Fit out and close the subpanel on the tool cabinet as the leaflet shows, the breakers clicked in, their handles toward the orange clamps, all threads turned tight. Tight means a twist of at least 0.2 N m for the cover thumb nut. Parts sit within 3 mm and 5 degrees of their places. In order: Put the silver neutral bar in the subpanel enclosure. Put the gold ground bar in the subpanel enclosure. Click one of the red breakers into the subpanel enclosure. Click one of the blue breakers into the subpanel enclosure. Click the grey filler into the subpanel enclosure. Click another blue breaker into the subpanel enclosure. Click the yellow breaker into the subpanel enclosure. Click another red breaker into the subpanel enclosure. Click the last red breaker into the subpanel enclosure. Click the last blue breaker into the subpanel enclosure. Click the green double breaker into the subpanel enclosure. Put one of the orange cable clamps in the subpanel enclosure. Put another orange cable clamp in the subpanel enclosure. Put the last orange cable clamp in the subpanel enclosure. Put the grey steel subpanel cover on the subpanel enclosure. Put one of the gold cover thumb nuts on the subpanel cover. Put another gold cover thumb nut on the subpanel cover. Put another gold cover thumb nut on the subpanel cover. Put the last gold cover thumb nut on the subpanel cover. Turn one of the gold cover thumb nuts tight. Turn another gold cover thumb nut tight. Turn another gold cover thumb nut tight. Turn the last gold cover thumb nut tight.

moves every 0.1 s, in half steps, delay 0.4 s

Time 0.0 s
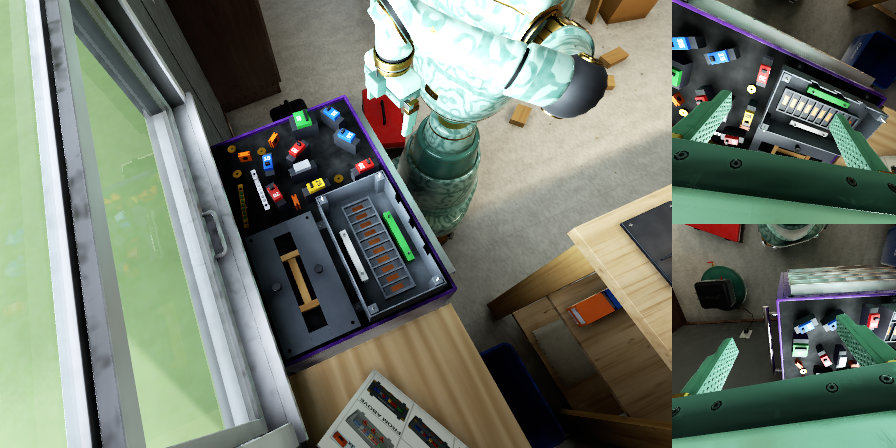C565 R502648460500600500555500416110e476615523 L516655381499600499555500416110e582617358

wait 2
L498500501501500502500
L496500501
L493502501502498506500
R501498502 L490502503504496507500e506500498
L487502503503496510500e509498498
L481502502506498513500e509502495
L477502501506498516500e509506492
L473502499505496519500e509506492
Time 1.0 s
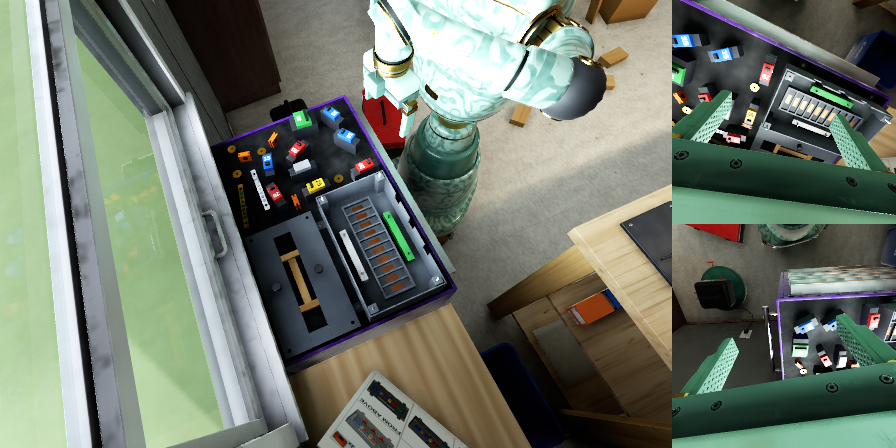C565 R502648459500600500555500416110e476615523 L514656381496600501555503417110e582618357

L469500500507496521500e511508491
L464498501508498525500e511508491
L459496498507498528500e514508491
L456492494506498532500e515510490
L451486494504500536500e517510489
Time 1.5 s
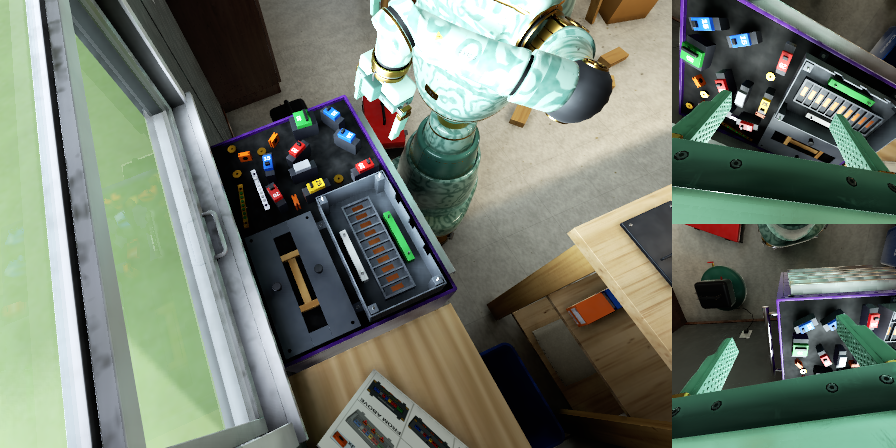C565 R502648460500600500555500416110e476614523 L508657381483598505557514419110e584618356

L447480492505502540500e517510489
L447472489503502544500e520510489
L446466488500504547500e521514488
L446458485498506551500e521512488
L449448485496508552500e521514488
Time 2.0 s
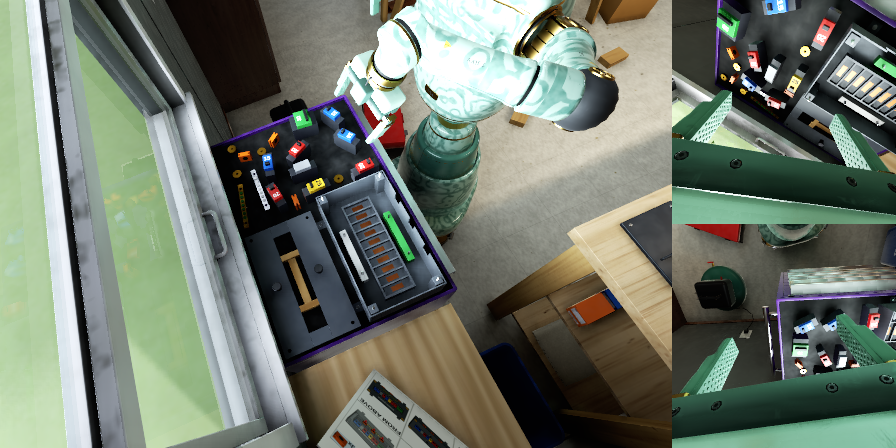C565 R502647460500600500555500416110e476614523 L496655380456589510550534420110e587621354

L454438486492510556500e523516487
L460432489489512559500e521516488
L470424491487514563500e524516488
L481418495485516564500e527518488
L493410501482518567500e527518488
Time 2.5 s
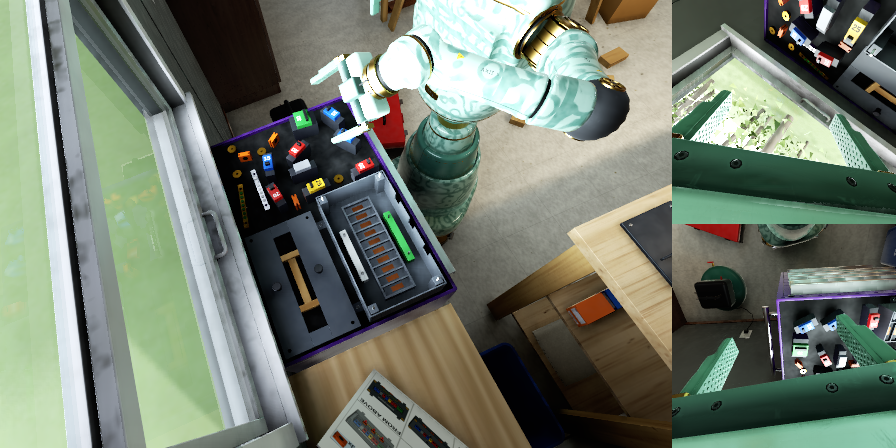C565 R502648460500600500555500416110e476614523 L482644376423563513527550418110e592624351

L509406508479518566500e525516490
L524408516476520569500e528516490
L539410522474522569500e526518491
L558414530469524570500e526520491
L576418538460524574500e528516493
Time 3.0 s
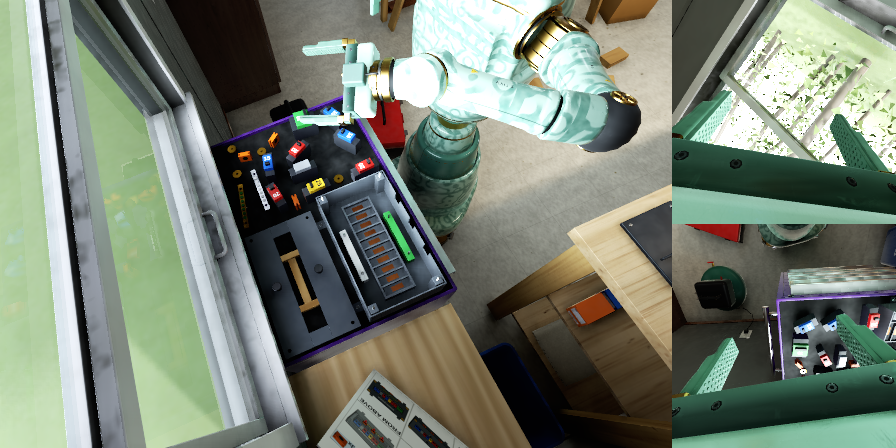C565 R502647460500600500555500416110e476615523 L476623375403514520487541410110e598628348

L593428550452524576500e529512494
L605448561442524574500e529506497
L607472570435524569500
L604498572430526563500
L599522569429526556500
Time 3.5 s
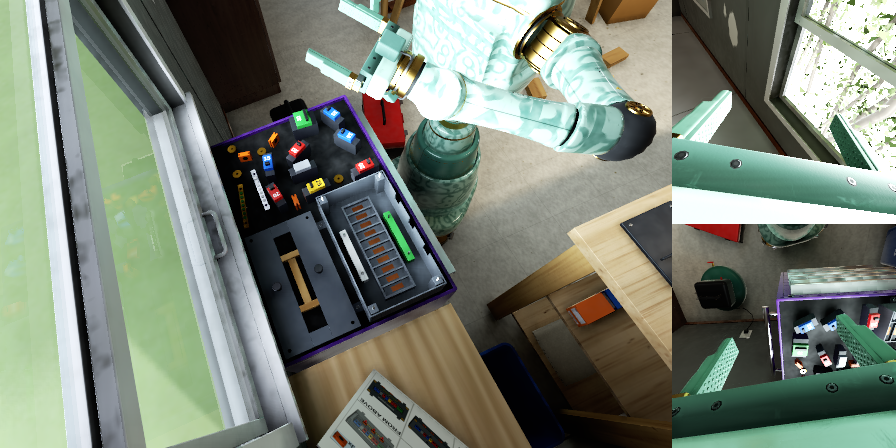C565 R502648459500600500555500416110e476615523 L490601383417465543456493410110e605632346

L592544564429526549500e518492503
L586562554428526541500
L577576540428526536500
L570588522428526529500
L565594506428526523500
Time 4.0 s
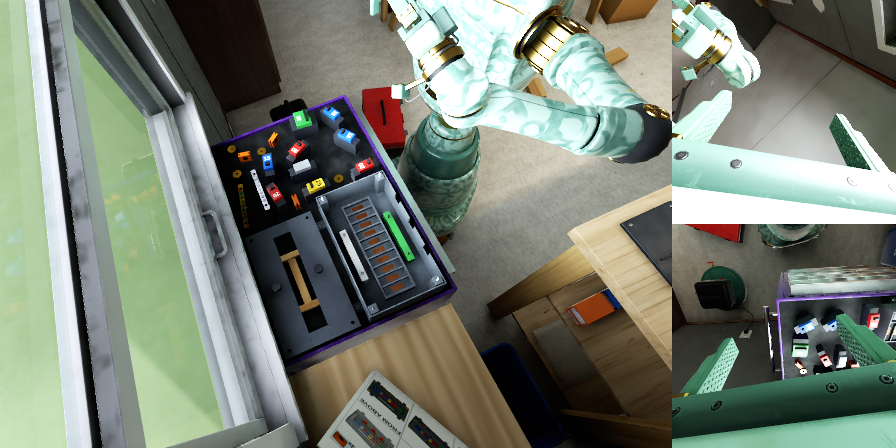C565 R502648460500600500555500416110e476615523 L517599401453467581465422448110e612633346

L556596490429524517500
L551594474432522512500
L545590460434518508500
L542584450436514504500
L538576440439512498500
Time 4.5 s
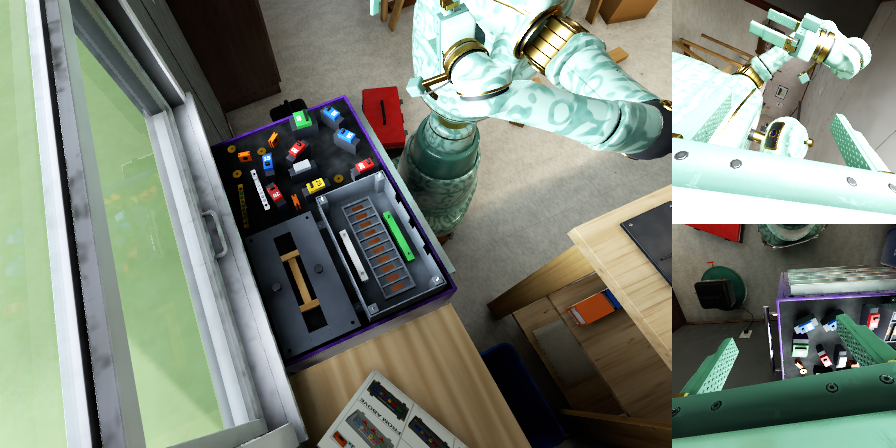C565 R502648460500600500555500416110e476615523 L534619407474511596484402507110e617632346

L535564432442510496500
L532554429445506493500
L529544429450502492500
L528534430454498491500
L526526431458496490500e510500502
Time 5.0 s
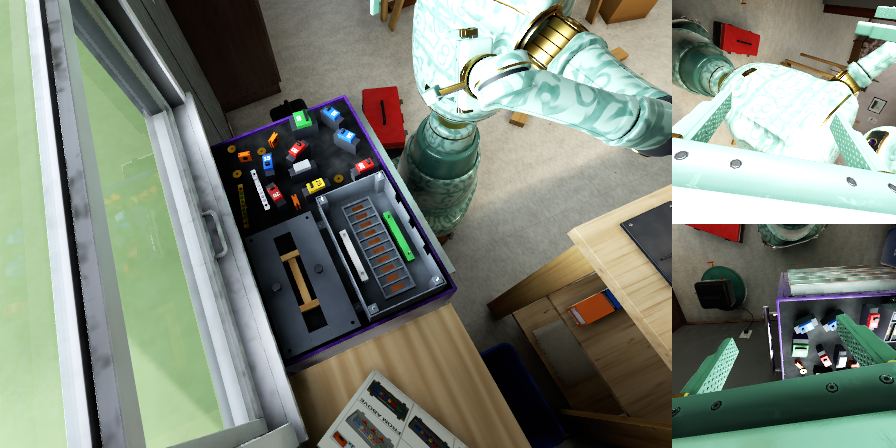C565 R502648460500600500555500416110e476615523 L546642396486562577494421562110e622631347

L526518434461494491500e508502501
L524512438464492491500e508502501
L524508444467490491500e508496504
L522504451470490491500e507498502
L520500455474490493500e507498502
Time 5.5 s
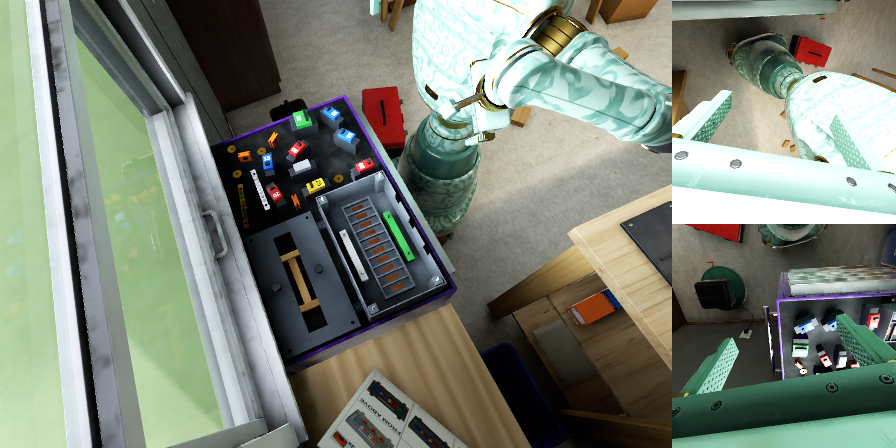C565 R502648460500600500555500416110e476615523 L555654376492591541489458590110e625631348

L517500460479488494500e507498502
L516498466481488495500e504500502
L515496472483490496500e504500502
L514496476486492496500e504500502
L510496481487492497500e504498502
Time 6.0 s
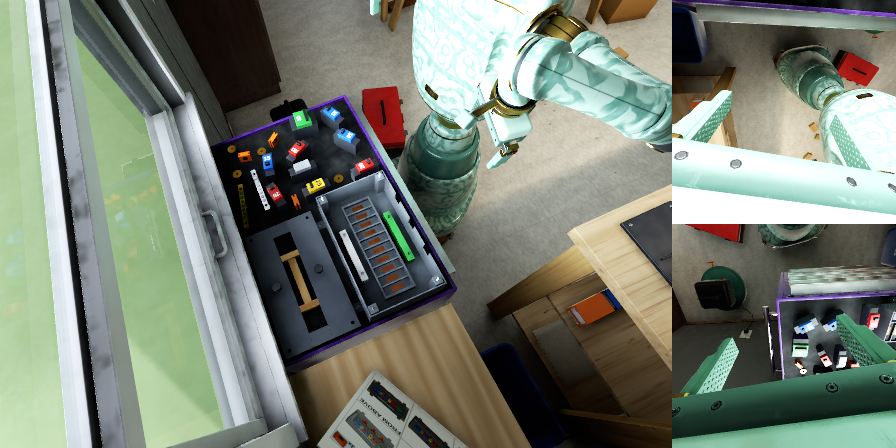C565 R502648460500600500555500416110e476614523 L560655362497599516478484596110e628631349

L509496485490494498500e503500500
L507498489493496498500
L504498492496496498500
L502498496
hold
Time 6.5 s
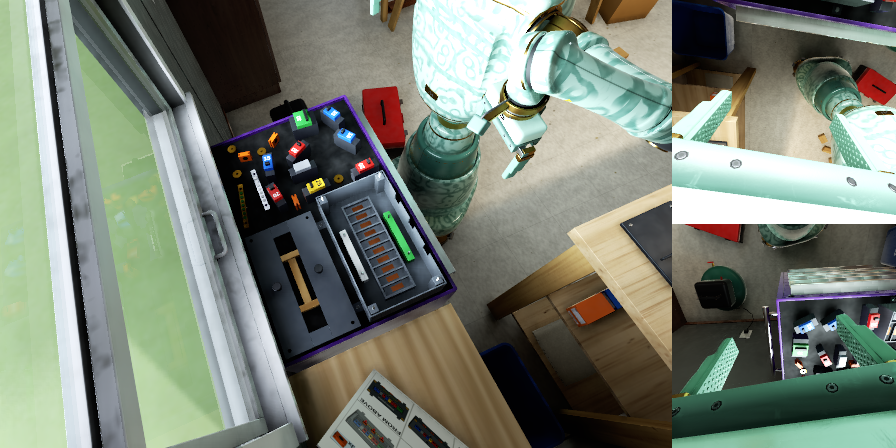C565 R502647460500600500555500416110e476615523 L564655355499600503469497595110e629631349

hold
hold
hold
L501498502
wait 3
B501502499
B504508497
R502500499 B508517495
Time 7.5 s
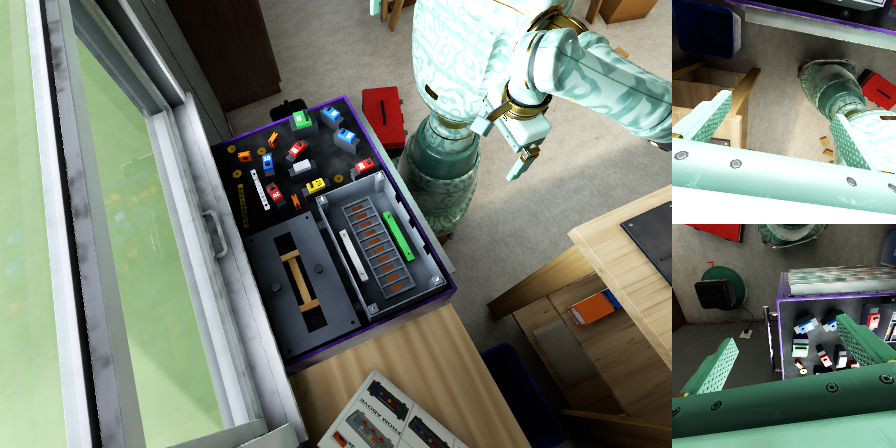C565 R502648460500600500555500416110e476615523 L565654354500600500467500594110e629631349

L501502494500500500500 B513526492
B518535488
B521542486
B524548484
B527553482
B529556481
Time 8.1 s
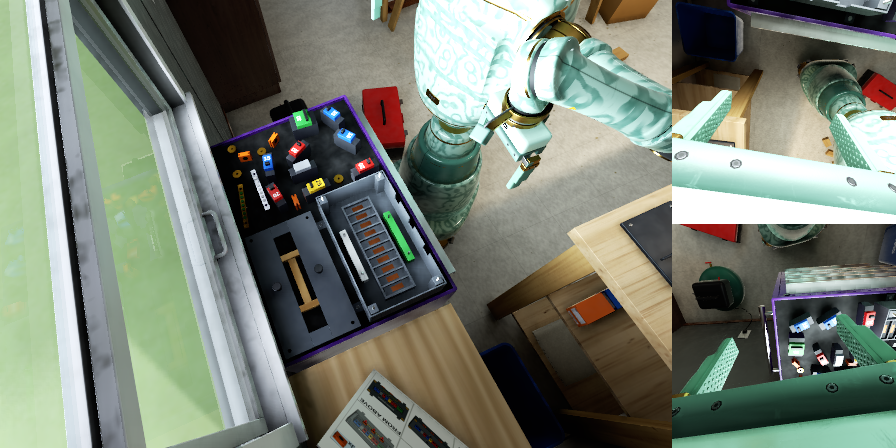C565 R503648454500600500553500416110e478615517 L564654347500600500468500595110e628631341

B530558481
B530559481
B529558481
B528555482
B526551483
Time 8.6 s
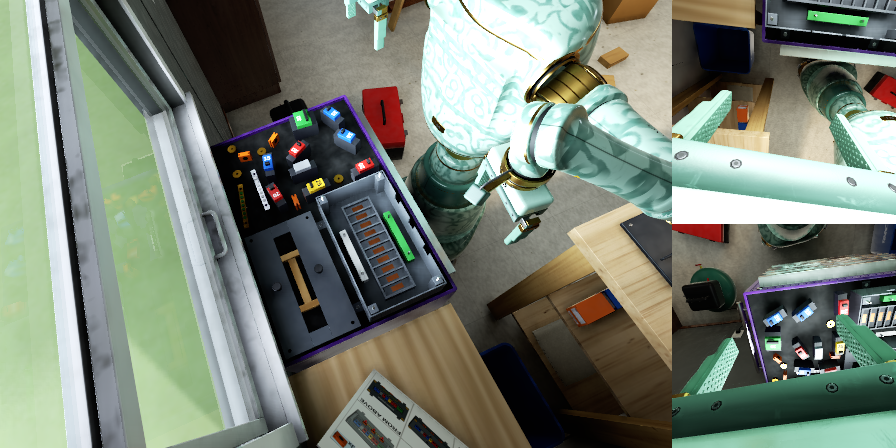C565 R505648430500600500548500412110e483615495 L558654319500600500474500597110e622631310

B523546484
B520539487
B516531490
B512523492
B507514495
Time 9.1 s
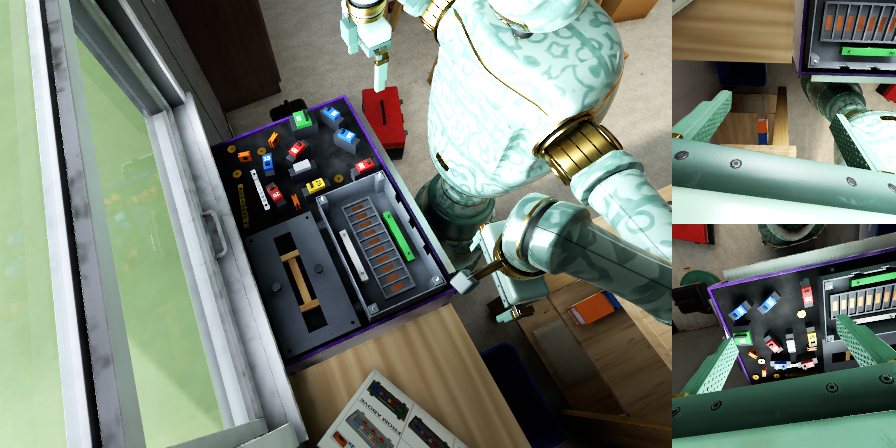C565 R504648402500600501542501409110e487615468 L550654288500600500481500598110e614631274

L502498506
hold
hold
hold
hold
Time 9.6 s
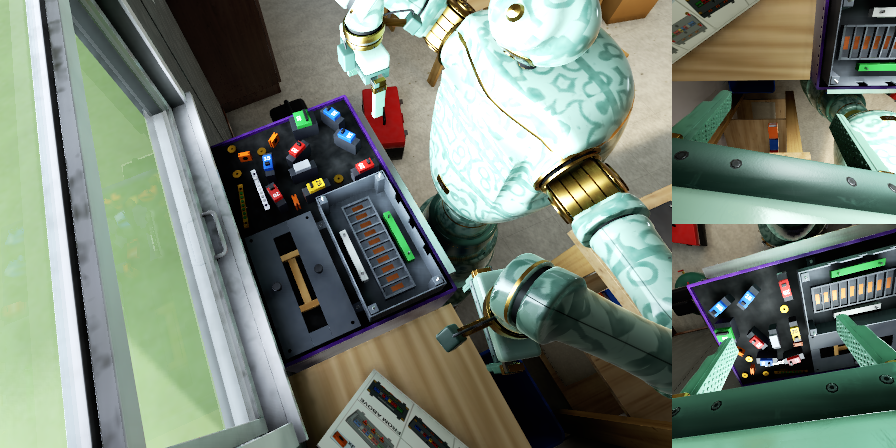C565 R503648388500600501539501408110e489615455 L545655272500600500484500599110e608631257

R473520496500518500500
R444540495500536500460
R421556493500546500460
R411562490500552500460
R410564489500554500461
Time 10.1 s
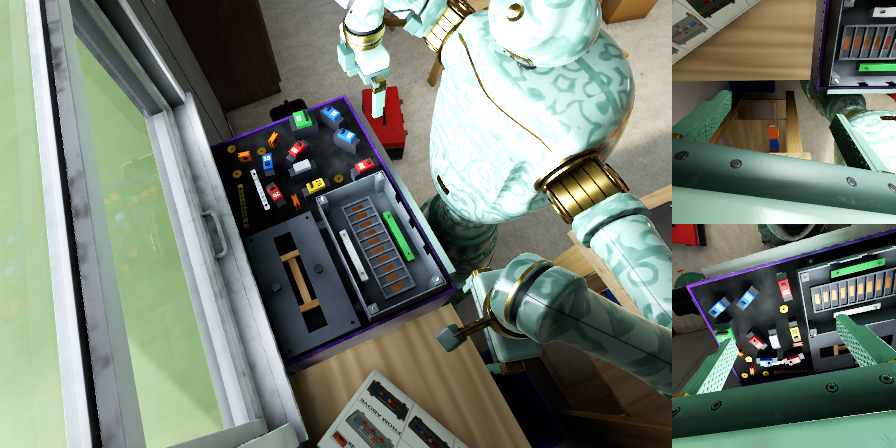C565 R503648388500600501539501408110e489615455 L545655273500600500484500599110e608631257

R411562490500554503500
R411562490500554503500
R411564490498554501500
R410564489498554501500
R410564489500556503500
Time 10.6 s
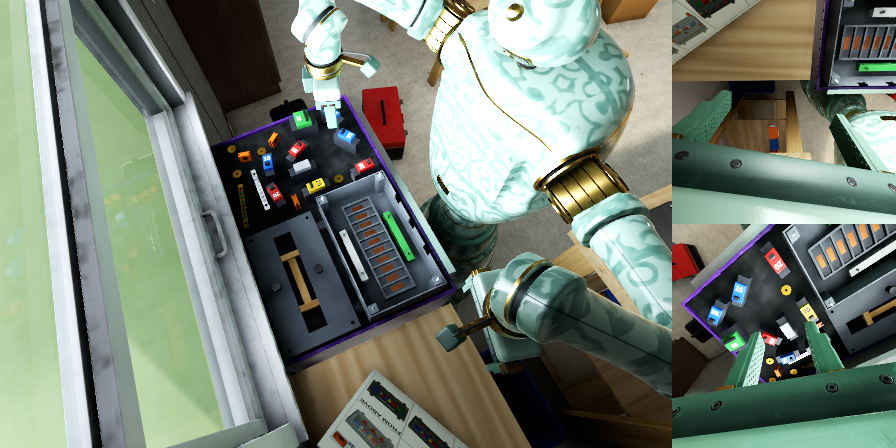C565 R483662385501600501498501400031e484624455 L545654273500600500484500599110e608631257

R410564489500556503500
R411562490500554503500
R410564489500554503500
R410564489498554501500
R416560489498552501500
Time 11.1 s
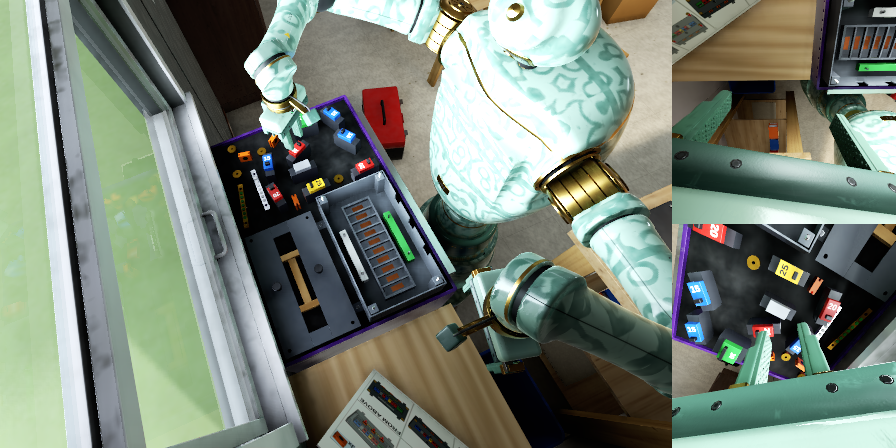C565 R460679383501600501450501413030e479634451 L545654273500600500484500599110e608631257

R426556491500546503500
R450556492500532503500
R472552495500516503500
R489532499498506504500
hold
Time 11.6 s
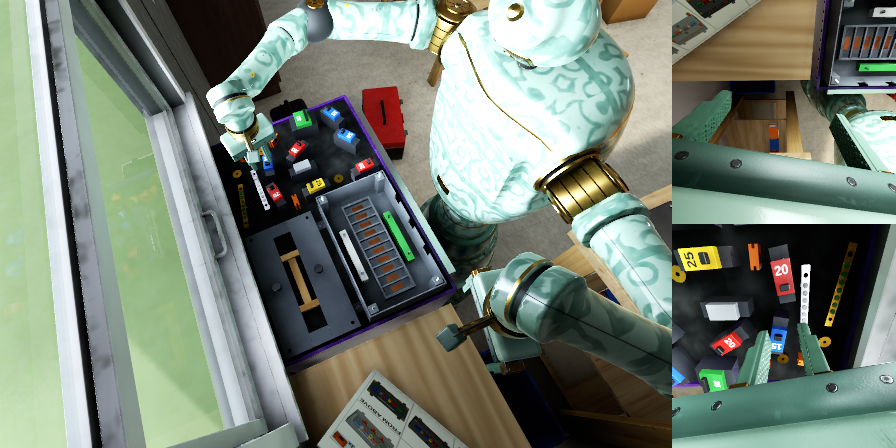C565 R436696380501600501415502448030e477645439 L545654273500600500484500599110e608631257

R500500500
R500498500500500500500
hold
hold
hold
